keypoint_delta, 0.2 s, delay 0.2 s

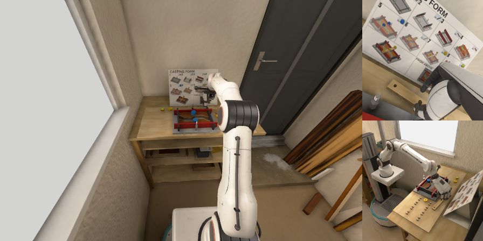R 191 548 830, 0 100 0, 5 0 100, 21, tips 21 37 176, 21 96 178, 9 62 105, -14 57 94, -30 55 85. Camera 601, 0 65 76, 100 0 0

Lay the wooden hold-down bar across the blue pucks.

R501521500499501505499501496t500500500i500500500m500500500r500500500l500500500
